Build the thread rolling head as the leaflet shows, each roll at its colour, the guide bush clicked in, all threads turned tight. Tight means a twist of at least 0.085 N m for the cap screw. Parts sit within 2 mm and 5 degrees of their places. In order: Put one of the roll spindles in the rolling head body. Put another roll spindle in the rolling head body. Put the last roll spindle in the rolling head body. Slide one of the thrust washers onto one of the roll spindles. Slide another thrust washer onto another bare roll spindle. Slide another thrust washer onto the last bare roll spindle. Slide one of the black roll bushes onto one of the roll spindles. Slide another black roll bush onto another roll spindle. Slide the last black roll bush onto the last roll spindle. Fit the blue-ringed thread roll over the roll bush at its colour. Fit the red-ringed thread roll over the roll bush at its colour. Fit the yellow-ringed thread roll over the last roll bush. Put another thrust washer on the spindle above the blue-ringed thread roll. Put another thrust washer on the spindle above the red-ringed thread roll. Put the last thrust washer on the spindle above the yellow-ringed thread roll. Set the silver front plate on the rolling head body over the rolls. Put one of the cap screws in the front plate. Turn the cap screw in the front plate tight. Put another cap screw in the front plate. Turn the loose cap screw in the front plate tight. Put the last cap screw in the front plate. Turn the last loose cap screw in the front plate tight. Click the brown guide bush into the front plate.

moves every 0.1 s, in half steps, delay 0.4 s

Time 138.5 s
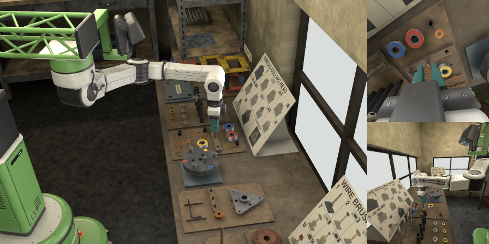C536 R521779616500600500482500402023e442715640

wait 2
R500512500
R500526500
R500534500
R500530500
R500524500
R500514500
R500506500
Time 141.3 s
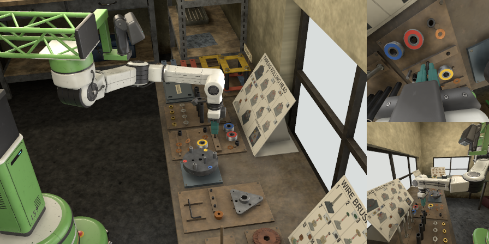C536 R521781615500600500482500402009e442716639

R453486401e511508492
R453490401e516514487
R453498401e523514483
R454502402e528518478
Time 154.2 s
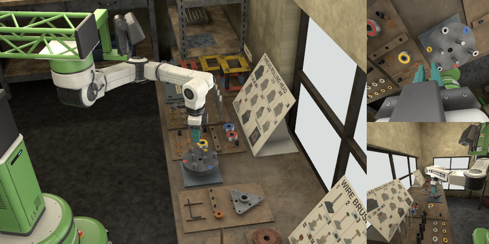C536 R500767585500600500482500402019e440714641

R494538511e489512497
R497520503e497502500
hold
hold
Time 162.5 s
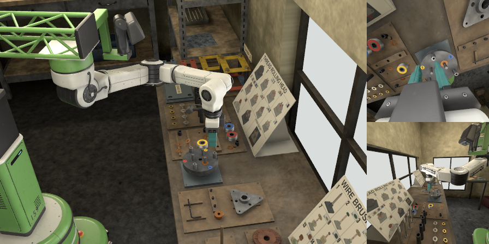C536 R518763573500600500490500401035e458712630

R545570565501492499500
R539564557501492499500
R528548540
R515530524
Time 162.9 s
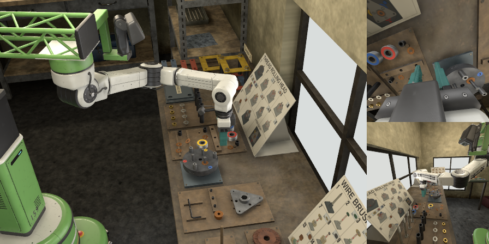C536 R529776590499600500497500400035e457715630

R507516510
hold
hold
R500498497
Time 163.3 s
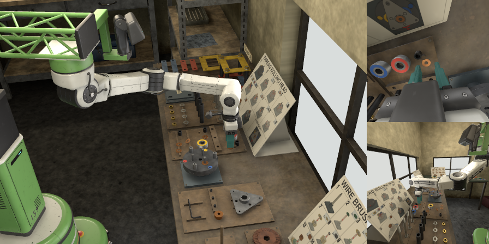C536 R536788600499600500502500400035e458720627

hold
hold
hold
R500512500
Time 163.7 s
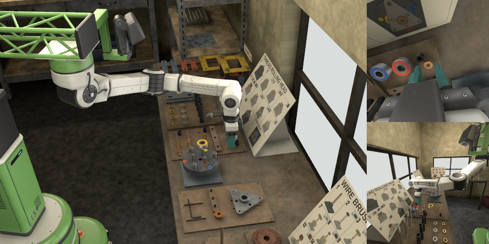C536 R537789601500600500502500400035e458721626

R499522499
R499524499
R500516500
hold
hold
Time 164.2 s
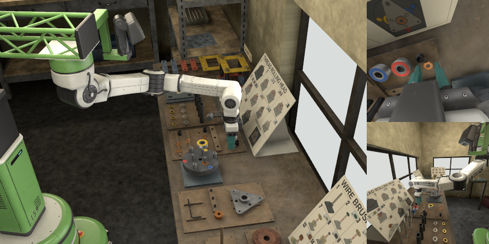C536 R537791601500600500502500400035e458721626

R500502500500500500465
hold
hold
hold
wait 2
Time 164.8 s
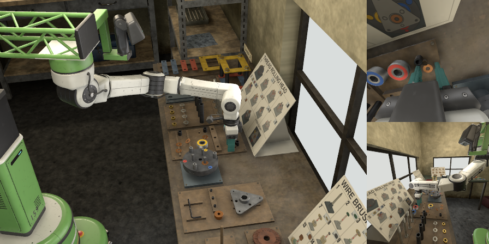C536 R537793601500600500502500400035e458723625

R500498500
R500488500
R499470499e499480510
R489442491e496470518
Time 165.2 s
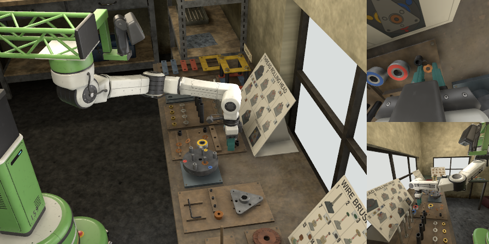C536 R537793601500600500501500400023e458723625

R478424480e490468524
R461422463e483474525
R447432451e481478524
R437444442499500501500
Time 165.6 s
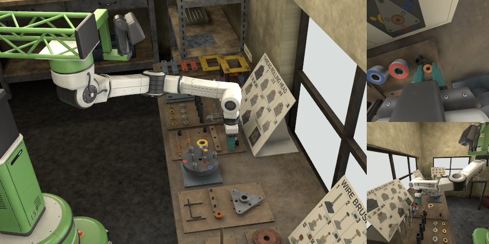C536 R537791601500600500502500400023e458721626

R428454436
R427464432
R426472430
R424480429e494504503
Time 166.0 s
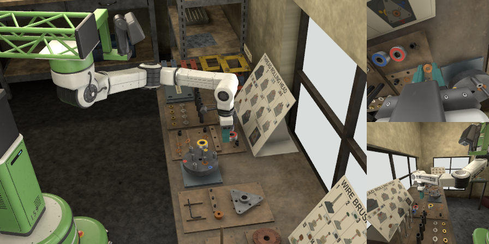C536 R529775594501600501502501400023e455715631

R423486430e497506500
R426494433e500512494
R435502440e503516492
R455508457
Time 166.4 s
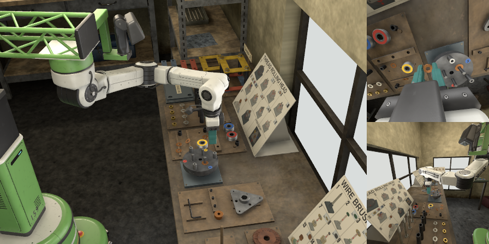C536 R515767580501600500502500400023e451716634

R475510474
R489506489
hold
hold
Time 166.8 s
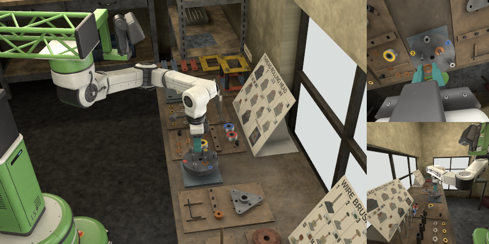C536 R499766567500600500502500400023e451718633

R500500500
hold
hold
hold
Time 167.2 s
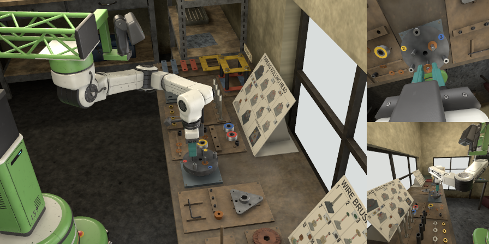C536 R496767564500600500502500400023e451719632

R500500500
R500504500
R501508499
R500510500
R500510500
R500512500
R500512500
R499510499
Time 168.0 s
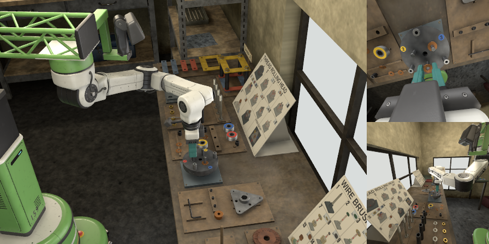C536 R496769563500600500502500400023e451720632

R500510500
R500512500
R499512501
R500512500
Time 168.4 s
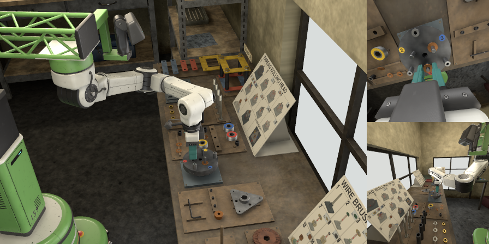C536 R496771564500600500502500400023e451721632

R500512500
R499510499
R500510500
R500510500
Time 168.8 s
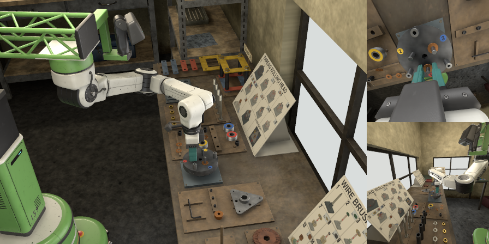C536 R496774564500600500502500400023e450723632

R500508500
hold
hold
R500500500
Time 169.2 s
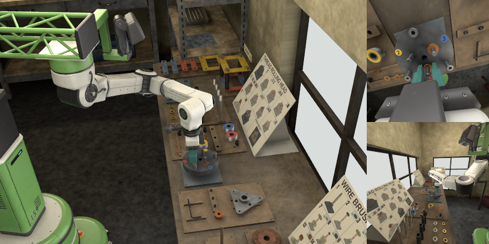C536 R496776563500600500502500400023e449724631

hold
hold
hold
R500500500500500500510
R500500500500500500509
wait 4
R500496500
R500486500
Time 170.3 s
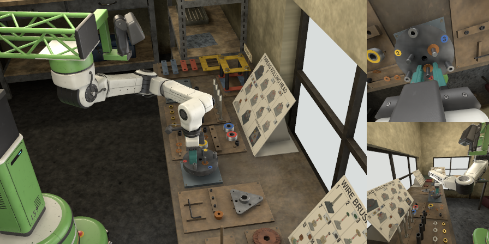C536 R496776563500600500502500400031e449724631

R499472501
R497446503e513460510
R494426508e514430520
R489428523e497432528
R481452541
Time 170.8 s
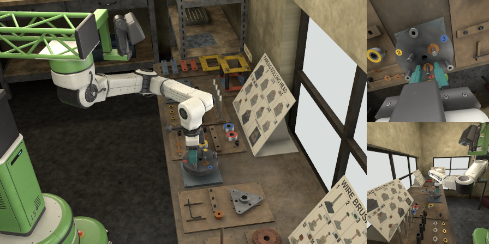C536 R496775564500600500502500400032e450724631

R473492561
R467524572
R465548573
R468562570
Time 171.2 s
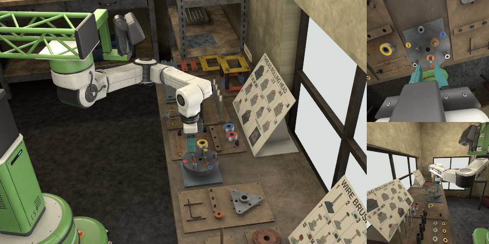C536 R495761567500600500502500400032e451713635

R470570566e419524521
R471572562e426518516
R474568554e436520509
R478560544
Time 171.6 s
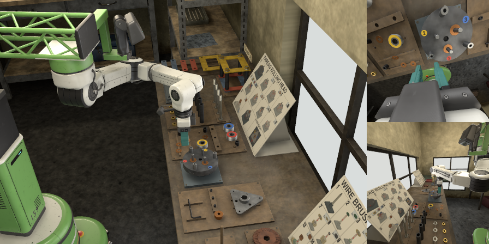C536 R488767581500600500502500400032e436714643

R486542531
R493526518
R497512506
R499504501
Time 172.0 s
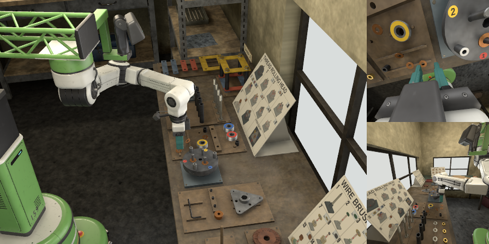C536 R483782593500600500502500400032e420719646

hold
hold
hold
hold
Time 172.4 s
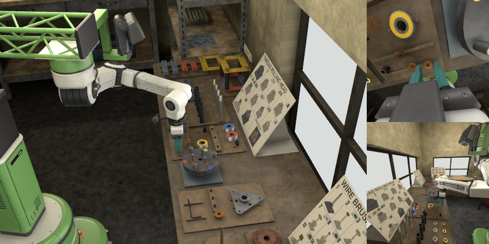C536 R481787597500600500502500400032e415722646

hold
R501512499
R501522499
R500524500
R499516501
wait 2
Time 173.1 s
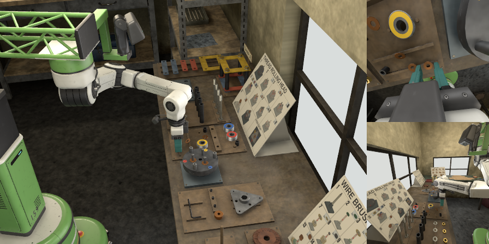C536 R481789597500600500502500400032e415722646

R501502499500500500468
hold
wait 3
R499502499
hold
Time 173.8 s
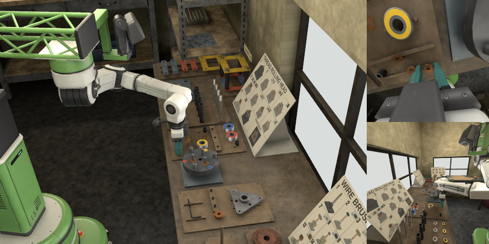C536 R481791597500600500502500400032e415724645

hold
R499492499
R499478499
R507452493
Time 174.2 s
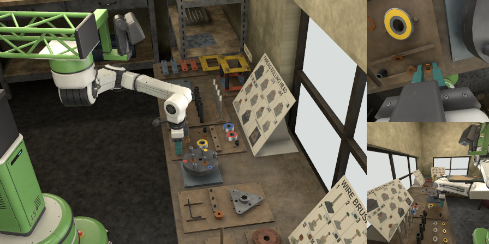C536 R481791597500600500502500400025e415724645

R520428480
R536416465e564462499
R548422449e585464489
R560432438e599470478
R567444431e605476467
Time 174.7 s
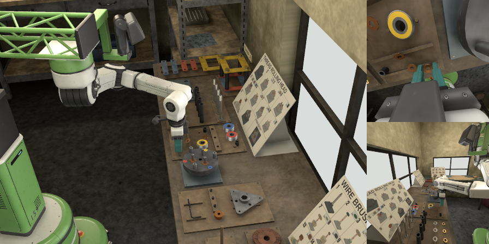C536 R481787596500600500502500400025e416722646

R568458430
R568476430
R554496444
R531514466
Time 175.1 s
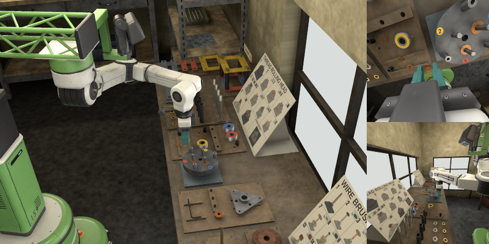C536 R491771587500600500502500400025e432715644

R514518486
hold
hold
hold
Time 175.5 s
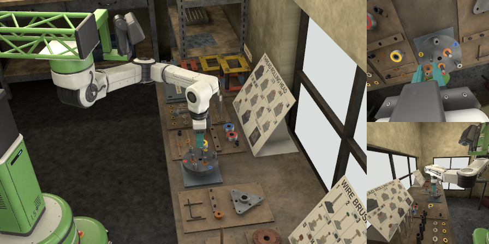C536 R504765573499600500502500400025e451713635

hold
hold
hold
hold
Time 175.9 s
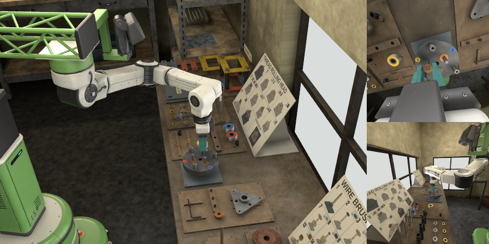C536 R506767571500600500502500400025e452714633

R500502500
R500504500
R500508500
R500510500
R500512500
R500510500
R499510501
R499510501
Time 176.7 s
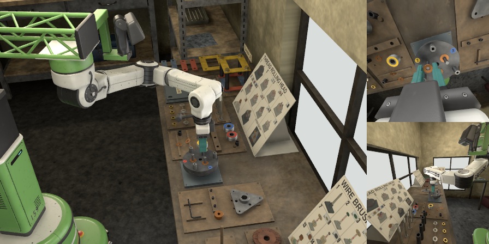C536 R506769571500600500502500400025e452715633

R500512500
R500512500
R499512499
R499512499
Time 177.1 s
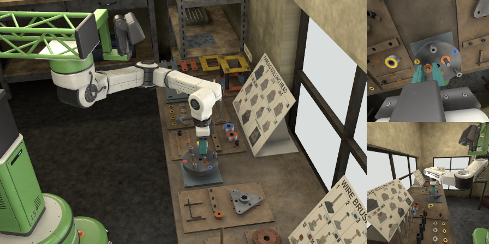C536 R506771571500600500502500400025e452716633

R500512500e500498500
R500510500
R500510500
R500512500
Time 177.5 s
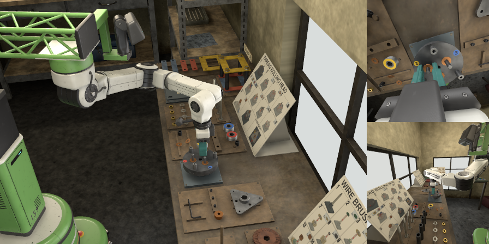C536 R506774571500600500502500400025e451717633

hold
hold
R500502500500500500510
R500502500500500500507
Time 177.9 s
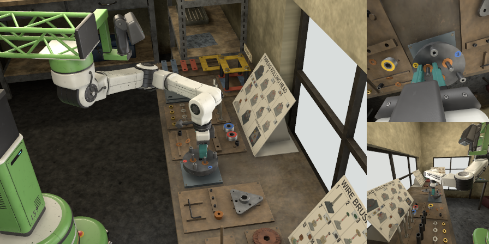C536 R506776571500600500502500400025e451718633

hold
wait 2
R499492499
R499478499
R501448501
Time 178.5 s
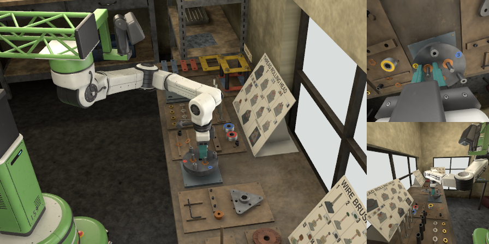C536 R506776571500600500502500400029e451718633

R506424506500500500496
R520418517
R535426530e514450506
R552454547
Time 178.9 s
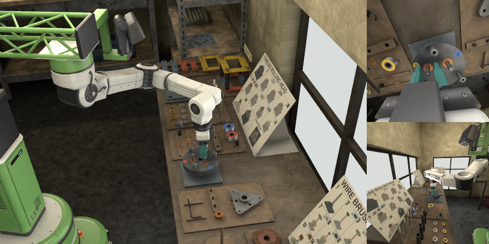C536 R506775571500600500502500400032e451717633

R566488559
R570522563
R569540561
R565552557
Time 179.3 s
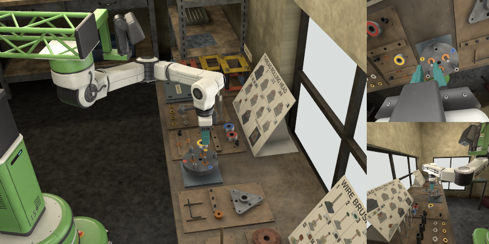C536 R510759575500600500502500400028e454709634

R563560556e519514482
R559566554e521514479
R556568551
R551568546
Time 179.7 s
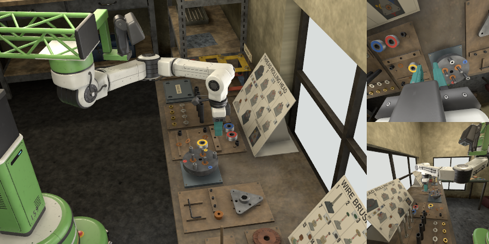C536 R524761587499600500502500400028e456708633

R545564540
R532548530
R520532517
R510518507
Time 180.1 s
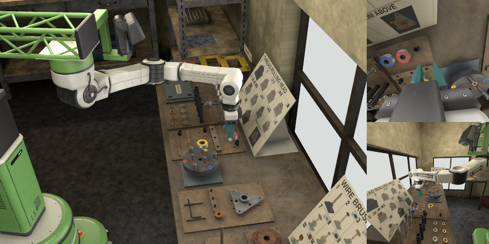C536 R537774598499600499502499400028e460711628

hold
hold
hold
hold
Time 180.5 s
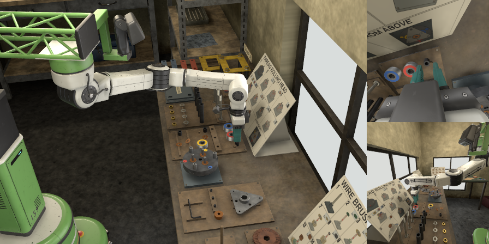C536 R544784604499600500502500400028e464715623

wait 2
R499508501
R499516501
R499522501
R500522500
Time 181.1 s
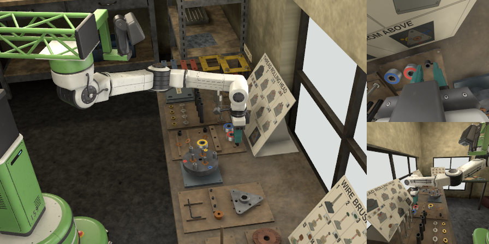C536 R544785605500600500502500400028e464715623

R500516500
R501510499
hold
hold
